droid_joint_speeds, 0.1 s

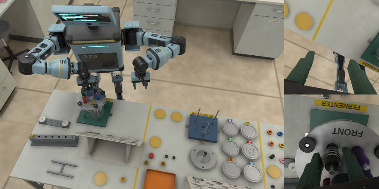R joints 123 25 -108 130 96 -71 -83, 300 -74 233, 0 0 -100, -8 100 0, 38. L joints 125 61 -96 120 -75 95 -120, 388 279 339, 0 0 -100, 1 -100 0, 60. Torso joints 486. Base. Camera 1319 226 1539, -59 4 -81, 7 100 0

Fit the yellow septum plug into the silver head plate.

[0.31, 0.03, 0.13, 0.00, 0.44, -0.04, -0.13, 0.65, -0.04, 0.01, -0.02, 0.01, -0.02, -0.03, -0.01, 0.45, 0.009, 0.000, 0.000, 0.00]
